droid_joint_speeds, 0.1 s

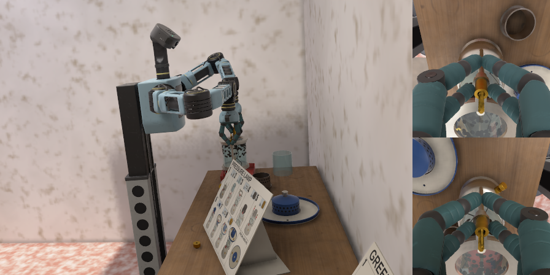R joints 89 59 -85 135 -88 93 81, 338 -169 1056, 0 0 -100, -100 9 0, 0, tips 18 -6 131, 19 8 131, -19 16 131, -19 -15 131. L joints 120 29 -115 121 -72 69 78, 359 64 1056, 0 -1 -100, 100 -9 0, 0, tips 19 7 132, 19 -6 132, -19 -15 131, -19 15 131. Torso joints 774. Base. Camera 342 -1699 1414, -7 97 -21, 99 5 -9

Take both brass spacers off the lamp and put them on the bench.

[0.15, -0.02, 0.15, -0.02, 0.25, 0.14, 0.01, 1.00, 0.000, 0.032, -0.021, 0.000, -0.050, -0.029, 0.000, -0.052, -0.031, 0.000, 0.051, -0.021, 0.11, 0.05, 0.12, -0.01, 0.17, 0.14, -0.06, 1.00, 0.000, 0.000, 0.000, 0.000, 0.000, 0.000, 0.000, 0.000, 0.000, 0.000, 0.000, 0.000, 0.001, 0.000, 0.000, 0.00]
